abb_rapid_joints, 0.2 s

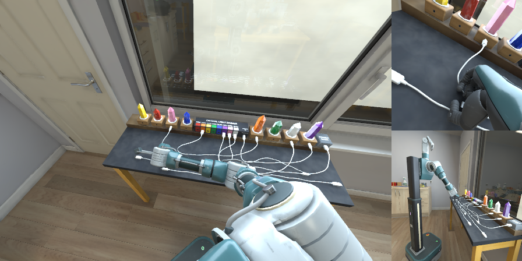R joints 25 26 -46 91 -1 -75 91, 573 -127 2, 16 18 -97, 76 -66 0, 10, tips 18 29 106, 18 64 108, 7 44 74, -10 40 66, -21 39 60. Torso joints 775. Base. Head -35 48. Camera 118 -48 694, 55 -38 -75, -57 -82 0
MoveAbsJ [24.6,26.4,-45.9,91.5,-0.9,-74.9,91.2], vmax, fine, tool0;
g_MoveTo 9.9;
Set_thumb [17.7,29.2,106.4];
Set_index [17.6,64.3,107.9];
Set_middle [6.6,43.8,74.0];
Set_ring [-9.9,40.4,66.1];
Set_little [-21.4,39.2,59.7];
Set_torso [774.8];
Set_base [0.0,0.0,0.0];
Set_head [-34.9,48.0];

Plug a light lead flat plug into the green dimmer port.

MoveAbsJ [24.6,26.3,-45.8,91.0,-0.3,-74.5,90.9], vmax, fine, tool0;
g_MoveTo 10.0;
Set_thumb [17.6,29.2,106.4];
Set_index [17.9,64.9,107.8];
Set_middle [6.6,43.9,74.2];
Set_ring [-9.9,40.6,66.3];
Set_little [-21.1,39.2,59.8];
Set_base [0.0,-0.1,0.0];
